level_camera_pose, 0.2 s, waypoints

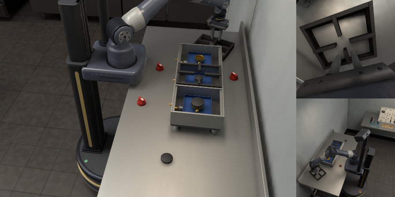R 402 1029 1677, 0 100 0, -85 0 52, 34. Base. Camera 1095, 0 67 74, 100 0 0
R601757669500600500415500552034 B500500500

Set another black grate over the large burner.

R601765669500600500415500553034
